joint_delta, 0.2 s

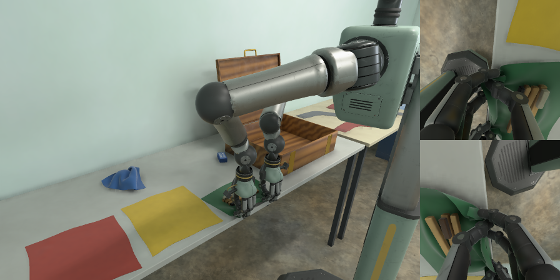R joints 71 -12 -119 89 -64 -18 26, 300 111 24, -1 1 -100, -97 25 1, 0, tips 0 -3 145, 23 -12 140, 0 14 148, -23 -4 142. L joints 75 50 -124 116 -51 -27 -45, 338 255 22, -1 0 -100, 97 -25 -1, 0, tips 0 0 142, 23 7 140, 0 -14 150, -23 5 144. Torso joints 841. Base. Camera -56 1012 684, 53 -74 -41, -81 -59 2

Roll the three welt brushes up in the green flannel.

R489499509499488490502501t500524484i500500500m500479492r500496498 L499509496507503495496500t500482489i500500500m500524490r500508496 B500500500
